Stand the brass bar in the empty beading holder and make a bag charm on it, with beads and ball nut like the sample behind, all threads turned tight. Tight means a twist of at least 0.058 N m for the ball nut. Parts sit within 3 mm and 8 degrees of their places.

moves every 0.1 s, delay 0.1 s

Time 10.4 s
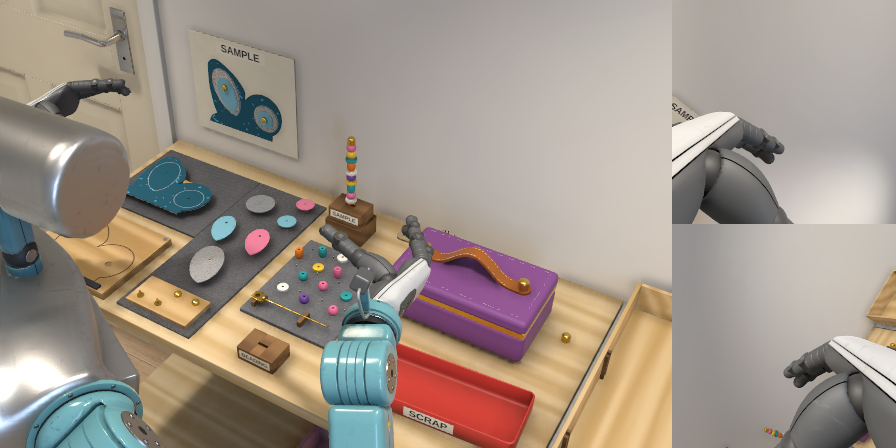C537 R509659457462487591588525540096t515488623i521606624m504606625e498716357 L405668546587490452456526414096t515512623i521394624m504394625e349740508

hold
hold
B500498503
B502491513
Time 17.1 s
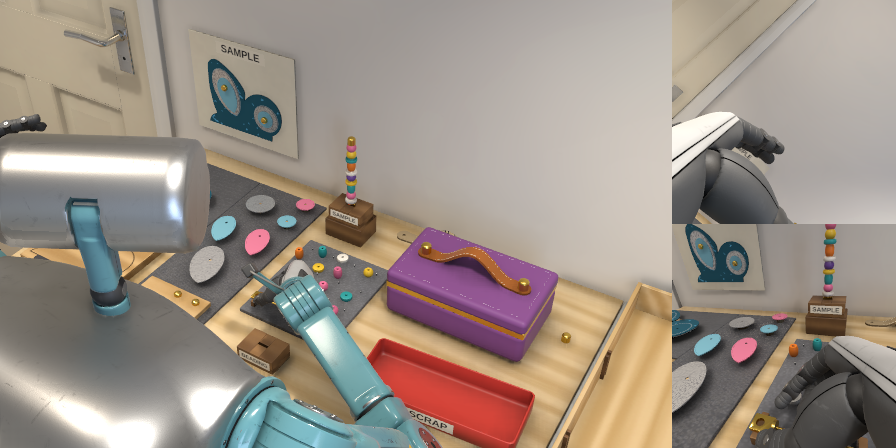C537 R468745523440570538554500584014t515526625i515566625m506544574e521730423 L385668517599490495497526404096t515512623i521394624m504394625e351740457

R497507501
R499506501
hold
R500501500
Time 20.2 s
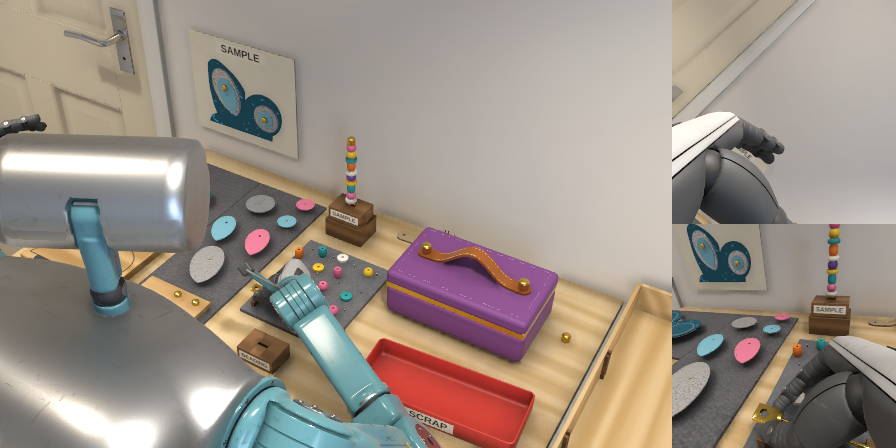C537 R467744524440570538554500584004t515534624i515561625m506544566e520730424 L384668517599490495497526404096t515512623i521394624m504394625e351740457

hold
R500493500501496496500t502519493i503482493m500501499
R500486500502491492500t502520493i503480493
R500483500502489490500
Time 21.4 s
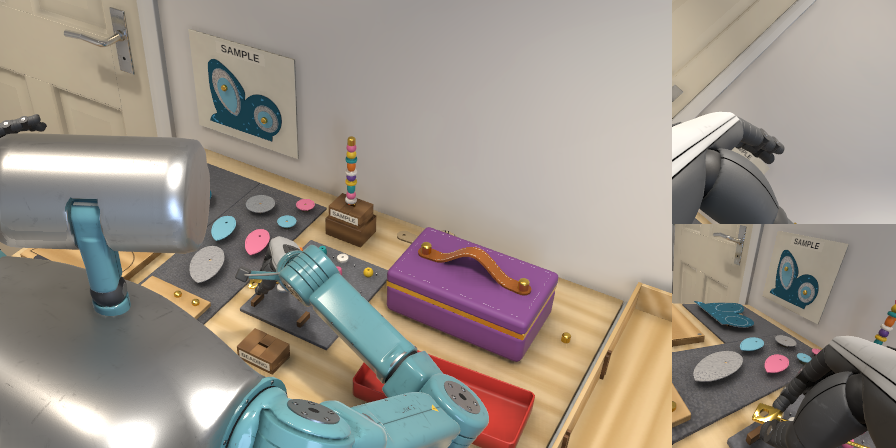C537 R467735519458588523509479597004t515534624i515561625m506545563e532716430 L384668517599490495497526404096t515512623i521394624m504394625e351740457

R499498490503486488500
R499498490503486488500
R499499490503486487500
R499500489503487487500
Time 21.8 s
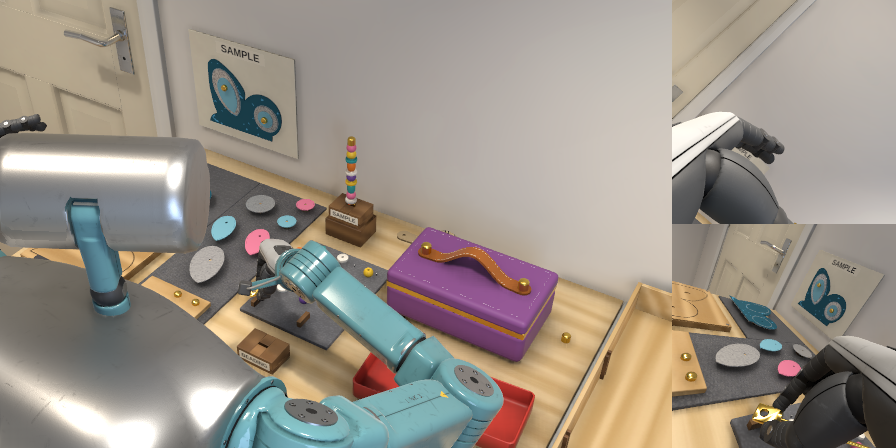C537 R467734515471594520485475596004t515534624i515561625m506545563e536710430 L385668517599490495497526404096t515512623i521394624m504394625e351740457

R498501488502487488500
R498501488502486488500
R499502488502486488500
R499501488503486488500
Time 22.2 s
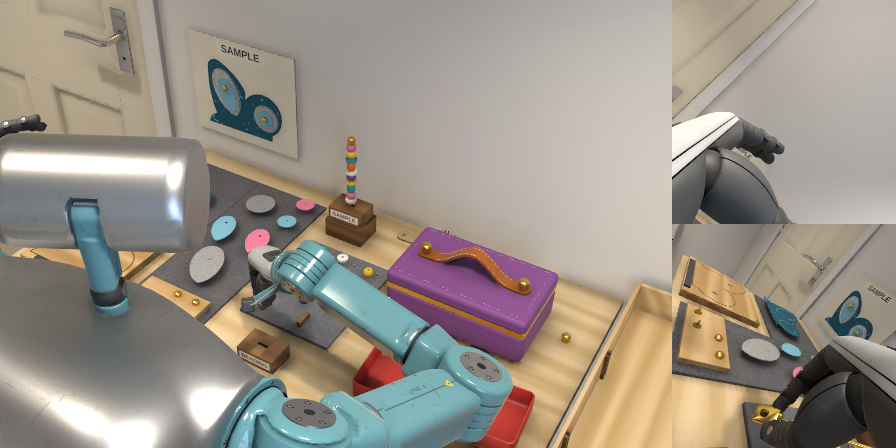C537 R467735510485597519462476589004t515534624i515561625m506545563e539705431 L384668517599490495497526404096t515512623i521394624m504394625e351740457

R499502487503487488500
R499501487503487488500
R499502487502486487500
R499502487502486487500e504485504
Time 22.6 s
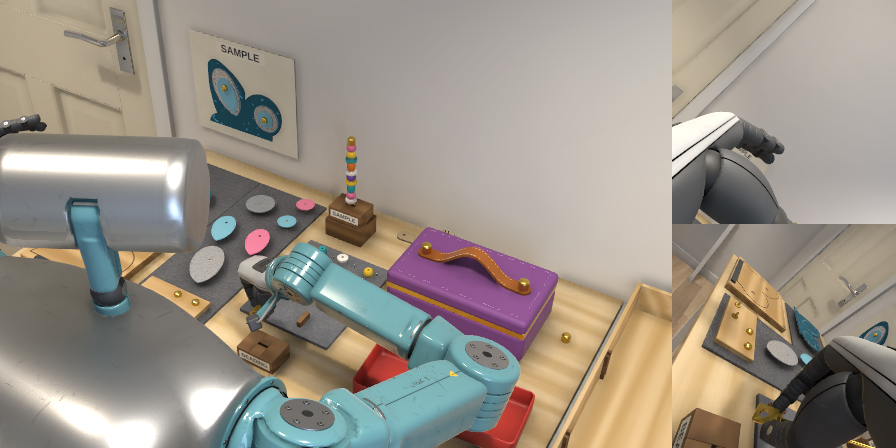C537 R467736504498598522441481579004t515534624i515561625m506545563e541700432 L385668517599490495497526404096t515512623i521394624m504394625e351740457

R499502488503487488500e504485503
R499502488503487488500
R499502487502486488500
R498503487502487489500
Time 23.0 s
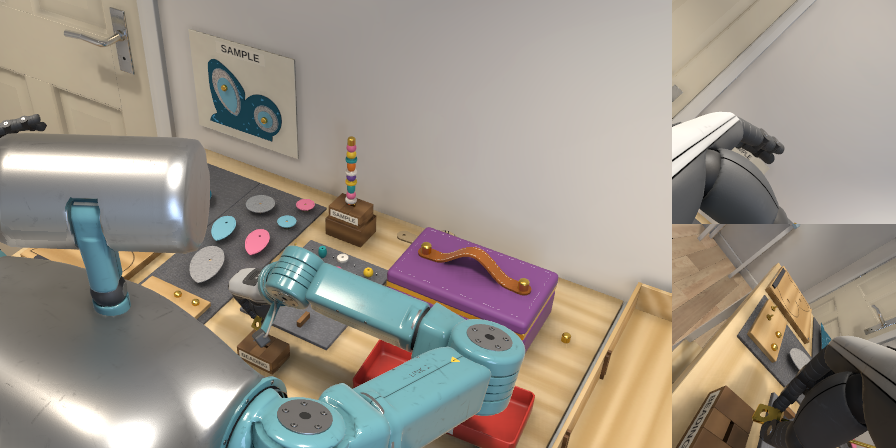C537 R468736499512596527424491564004t515534624i515561625m506545563e542694433 L385668517599490495497526404096t515512623i521394624m504394625e351740457

R499503490502489490500
R500506494501493494500
R500507498
R500505499
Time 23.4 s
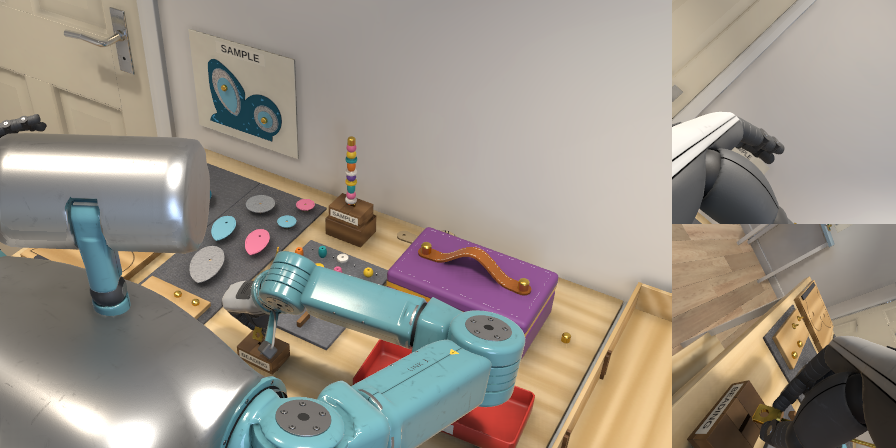C537 R468738495519593531415499553004t515534624i515561625m506545563e543691434 L384668517599490495497526404096t515512623i521394624m504394625e351740457

hold
hold
hold
hold
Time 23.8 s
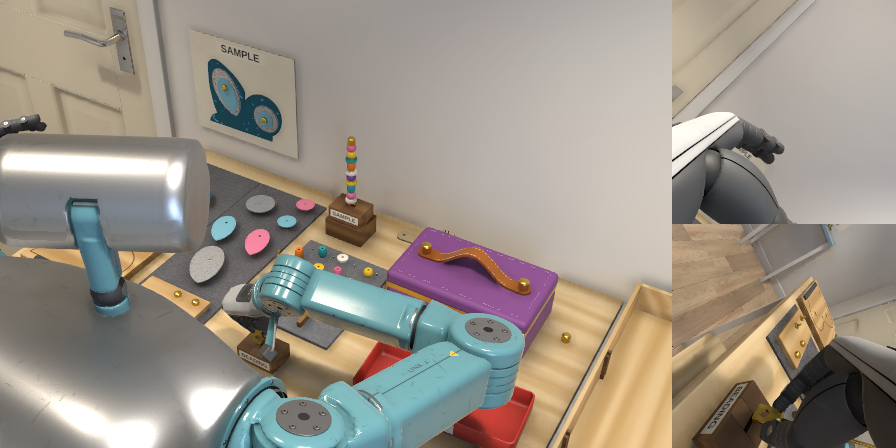C537 R467739495519593531415499553004t515534624i515561625m506545563e543692433 L384668517599490495497526404096t515512623i521394624m504394625e351740457

R503504501501500500500
R505508501502501501500
R504507501502501501500
R502503502
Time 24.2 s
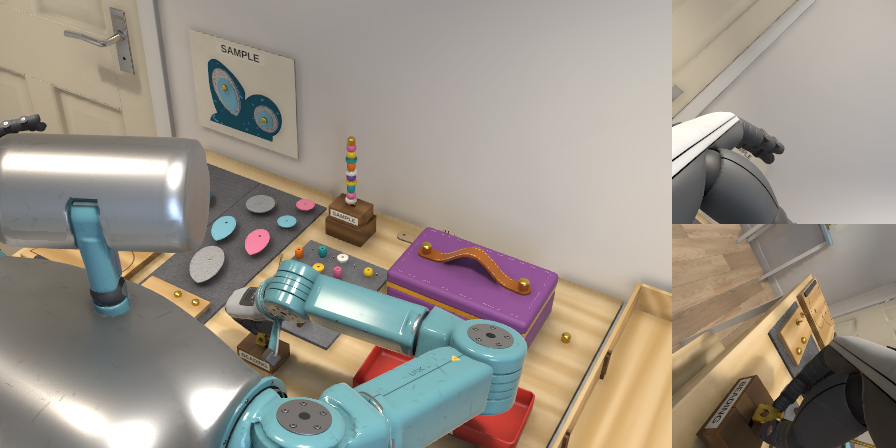C537 R469741496518593532416498554004t515534624i515561625m506545563e543693432 L385668517599490495497526404096t515512623i521394624m504394625e351740457

R501501502
R501501502
R501502501502500498500
R500502501505500497500
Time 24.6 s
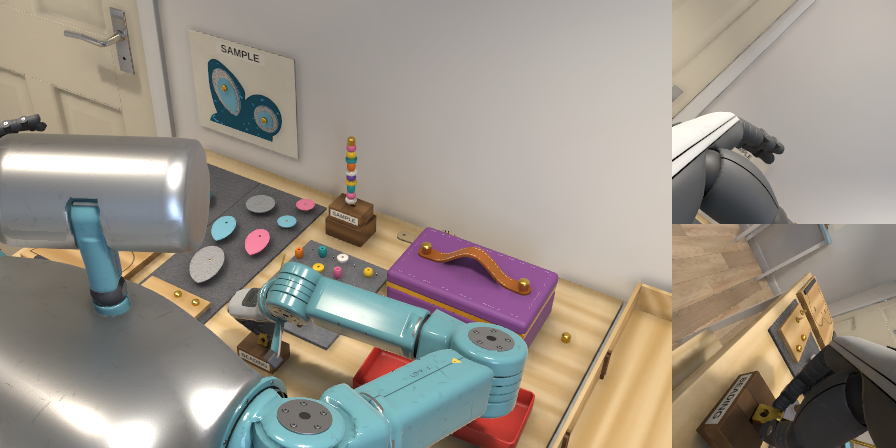C537 R469742497518593533416497554004t515534624i515561625m506545563e543694432 L385668517599490495497526404096t515512623i521394624m504394625e351740457

R499502499509500494500
R499502497512500492500
R498501496514500491500
R497502496514500492500
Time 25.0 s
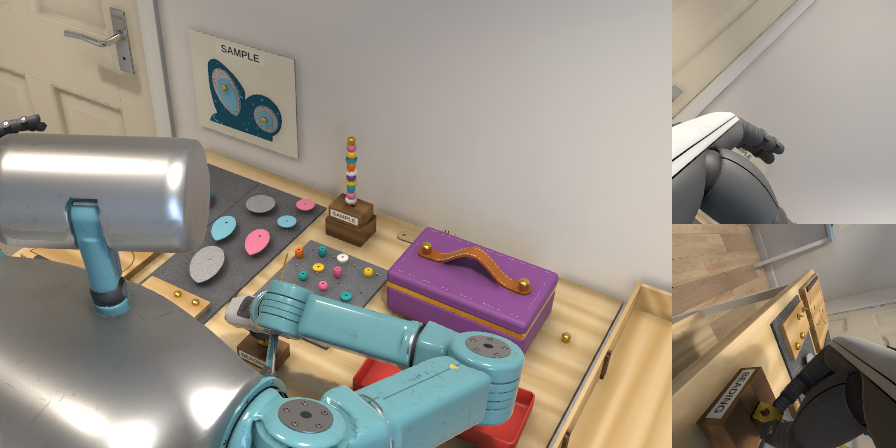C537 R469742496527585546416498554004t515534624i515561625m506545563e543697431 L384668517599490495497526404096t515512623i521394624m504394625e351740457

R497501497513500492500
R497501496511500493500
R497501496508500495500
R498502497506499496500
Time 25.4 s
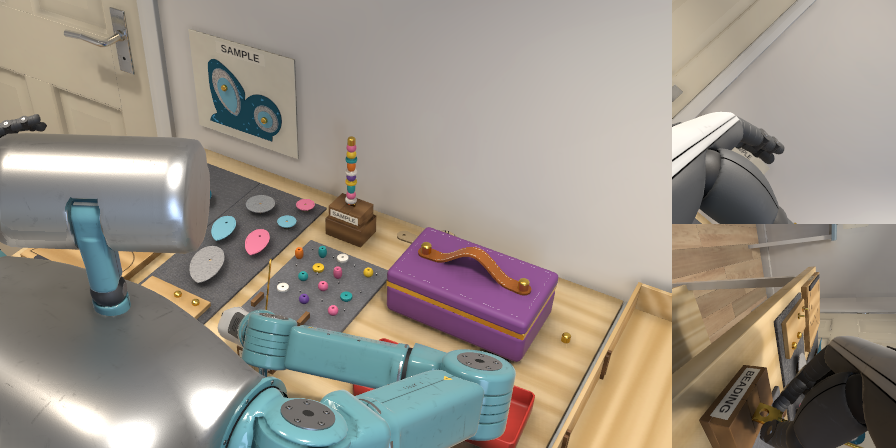C537 R469742495535572560415497553004t515534624i515561625m506545563e541703430 L384668517599490495497526404096t515512623i521394624m504394625e351740457

R499503498504499497500
R499503498502500499500
R499502499
hold
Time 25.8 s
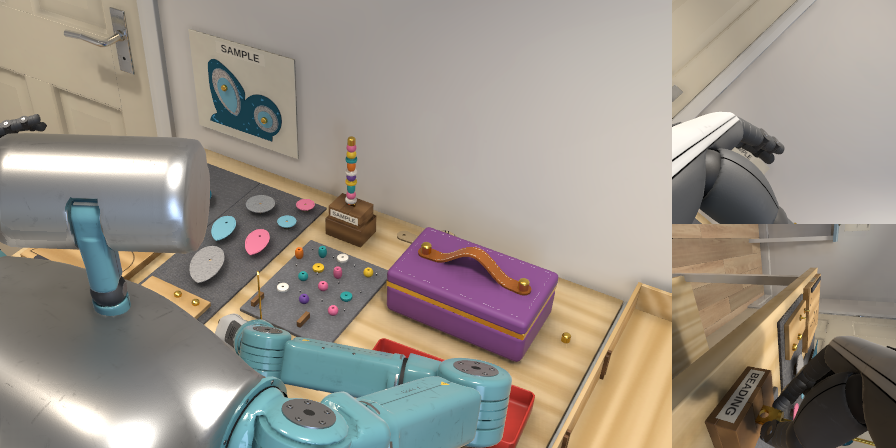C537 R468743494537568563415497553004t515534624i515561625m506545563e540706429 L384668517599490495497526404096t515512623i521394624m504394625e351740457

hold
R500503500
R500505500
R500505500
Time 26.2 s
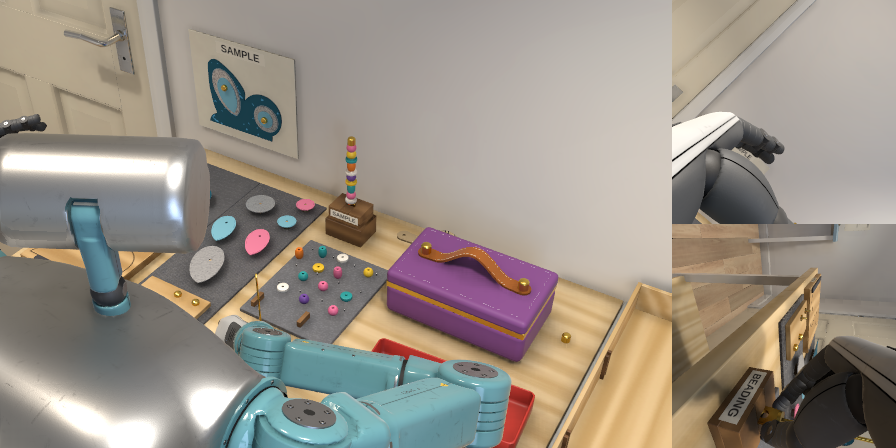C537 R468744494537568563415497553004t515534624i515561625m506545563e540706429 L385668517599490495497526404096t515512623i521394624m504394625e351740457

R500504501t503515495i503485495
Rt501505499i501495499
Rt501499500i500501500
Rt501499500i500501500
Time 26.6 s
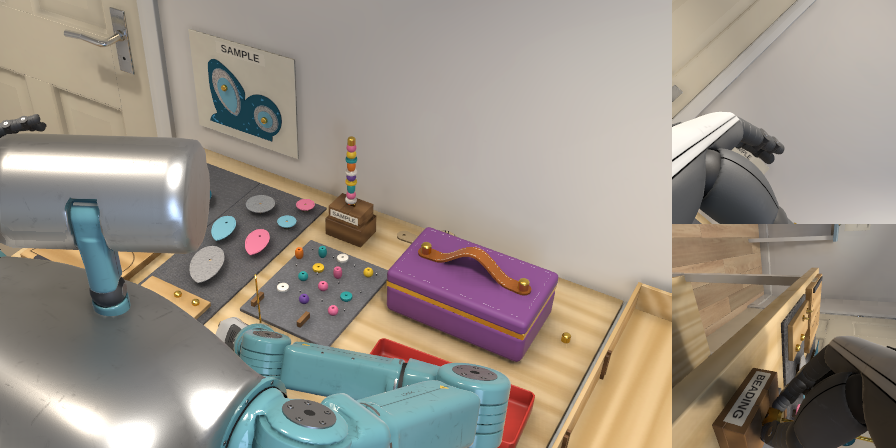C537 R468745494537568564415497553005t514533624i516561625m506545563e539707428 L384668517599490495497526404096t515512623i521394624m504394625e351740457

R500502500t501498500i500502500
Rt501498500i500503500
Rt502495500i500505500m500500502
Rt502494500i500506500m500501504
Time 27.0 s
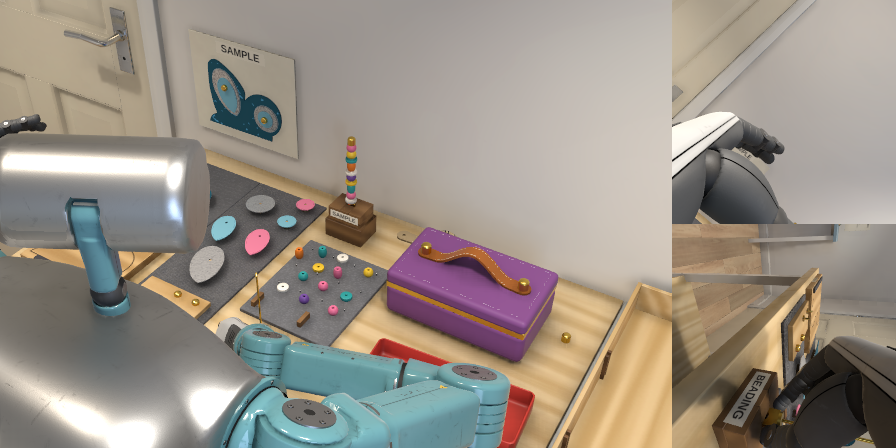C537 R468745494537568564415497553008t513531624i515563625m506545563e539707428 L384668517599490495497526404096t515512623i521394624m504394625e351740457

Rt502494500i499506500m500500505
Rt503495500m500498508
Rt503496500i500503500m500498506
Rt503500501i501499500m500499506
